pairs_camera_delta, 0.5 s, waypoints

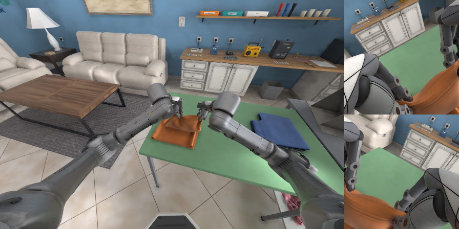R 155 18 637, -22 66 72, 16 -70 70, 0, tips 17 42 134, 26 57 136, 6 57 136, -11 52 131. L 42 -1 659, 22 74 64, -35 67 -65, 3, tips 16 -35 135, 26 -54 136, 7 -55 136, -11 -52 131. Base. Camera 636, 0 -73 -69

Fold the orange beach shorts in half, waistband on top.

R: position x=-9 y=+46 z=-3 rotation rx=+4.2 ry=+0.5 rz=-0.6 thumb thumb_x=+2 thumb_y=+18 thumb_z=-6 index index_x=-4 index_y=-15 index_z=-6 middle middle_x=+0 middle_y=-7 middle_z=-4 ring ring_x=+0 ring_y=+1 ring_z=+0 | L: position x=-9 y=+44 z=-2 rotation rx=+4.2 ry=+1.4 rz=-0.9 grip=-3 thumb thumb_x=+6 thumb_y=-42 thumb_z=-20 index index_x=-7 index_y=+23 index_z=-11 middle middle_x=-1 middle_y=+13 middle_z=-7 ring ring_x=+0 ring_y=+0 ring_z=+0 | base forward=+0 left=+0 turn_left=+0.0
